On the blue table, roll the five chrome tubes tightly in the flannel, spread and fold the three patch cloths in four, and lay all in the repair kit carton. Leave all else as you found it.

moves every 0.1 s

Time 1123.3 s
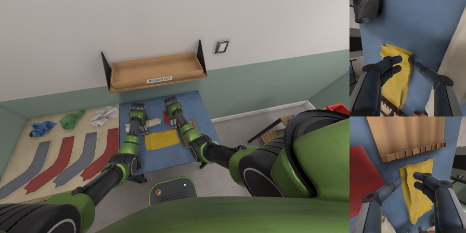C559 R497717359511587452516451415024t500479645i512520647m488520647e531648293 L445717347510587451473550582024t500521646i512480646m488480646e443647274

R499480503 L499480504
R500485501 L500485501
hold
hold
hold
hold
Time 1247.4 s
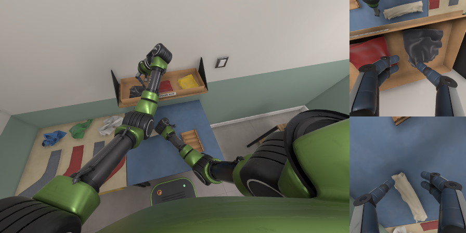C559 R478732353499600505494505400055t500464645i512535647m488535647e532657269 L452642392480597513402479504038t500529645i512473647m488473647e460616304

L486497496498511499500i500495500
L482496495497515499500
L477496495497518499500
L475496495496520499500
L474497495496521499500
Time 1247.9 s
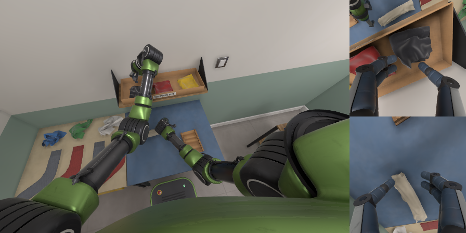C559 R478732353499600505494505400055t500464645i512535647m488535647e532657269 L444641391485598513406481529045t500531645i512470647m488470647e455622301

L474497494496521499500
L475498494497522499500
L476498495497522498500
L476499495498522498500
L476500495498521499500
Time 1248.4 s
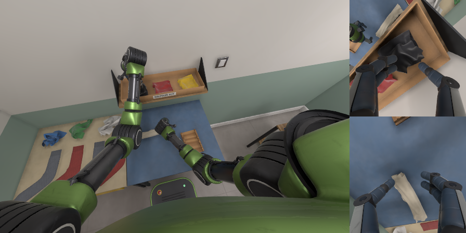C559 R478732353499600505494505400055t500464645i512535647m488535647e532657269 L433640389491599512420486559045t500531645i512469647m488470647e447628297

L476501495498521499500
L476501495498521499500
L477501495498521498500
L479501496499519499500
L483501496499516499500
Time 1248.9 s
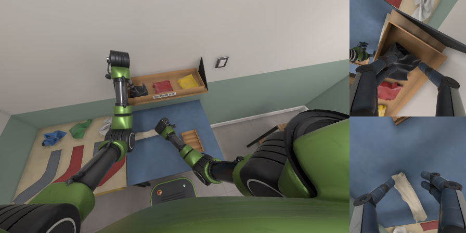C559 R478732354499600505494505400055t500464645i512535647m488535647e533657269 L423641388496599511442489581045t500531645i512469647m488470647e439632294

L487501497499511499500
L493500498500507499500
hold
hold
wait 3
L503501497500501500500t500495500i500505500m500505500
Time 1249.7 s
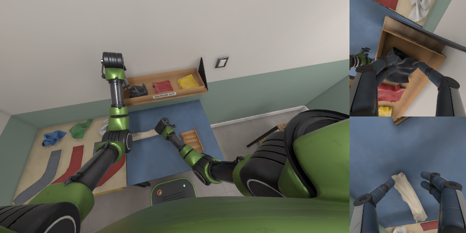C559 R478732354499600505494505400055t500464645i512535647m488535647e533657269 L421642388498599511449490585045t500531645i512469647m488470647e436633293

L505504496499502500500
L509508495499505501500t500495500i500505500m500505500
L512512494499507501500t500495500i500505500m500505500
L513516494499509501500t500497499i500503499m500503499
L511518495499509500500t500489497i500509498m500509498
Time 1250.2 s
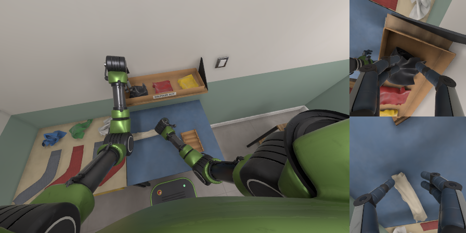C559 R478732353499600505494505400055t500464645i512535647m488535647e533657269 L424646386498600509456491589031t500524645i512476647m488476646e437636290

L508519496499507500500t500497500i500502500m500502500
L505518497499504500500t500492498i500506499m500506499
L504516498500503501500t500504502i500498501m500498501
L503515499m500498501
L502515499
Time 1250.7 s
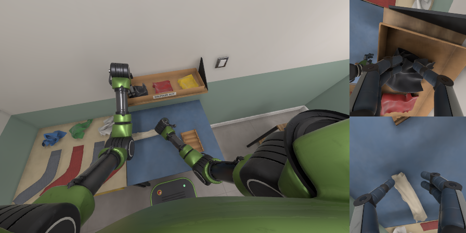C559 R478732354499600505494505400055t500464645i512535647m488535647e533657269 L427654385498600508462491592024t500521645i512480646m488480646e438639287

L501514499499501500500
L501513499
L501512499
L501510498500501501500
L501507498
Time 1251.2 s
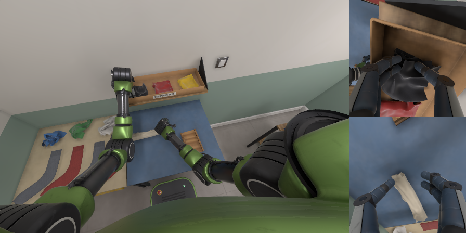C559 R478732354499600505494505400055t500464645i512535647m488535647e533657269 L427660385497600507463492593027t500523646i512479646m488479647e438640285

hold
hold
L500502499t500504500i500495500m500495500
L500502500500500499500t500512500i500485500m500485500
L499502501499500499500t500518500i500475500m500476500
